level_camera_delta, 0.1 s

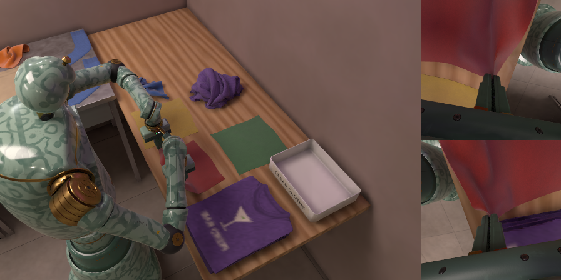R -145 1082 701, 2 100 0, 88 -2 47, 2. L -249 1084 887, 0 100 0, -88 0 -47, 2. Base. Camera 1984, -3 77 64, 100 3 0

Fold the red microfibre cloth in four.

R511485507501500501498 L511485506501500501498 B500500500
